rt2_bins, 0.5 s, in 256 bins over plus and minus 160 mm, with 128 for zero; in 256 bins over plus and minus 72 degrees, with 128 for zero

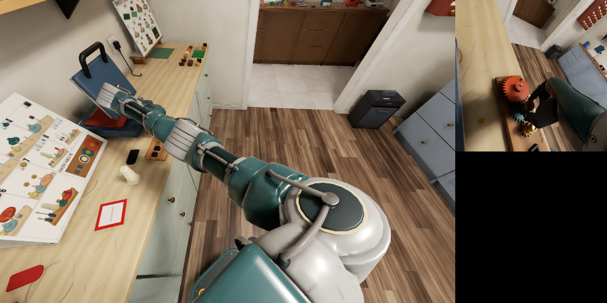R 707 -176 67, -1 0 -100, -3 -100 0, 11, tips 15 30 124, 16 66 126, 6 45 62, -10 42 56, -22 42 51. Base. Camera 111 -52 573, 45 -40 -80, -66 -75 0

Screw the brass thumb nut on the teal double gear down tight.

0 128 126 128 129 127 180 210 128 125 128 128 132 128 128 128 128 128 128 128 128 128 128 128 128 128
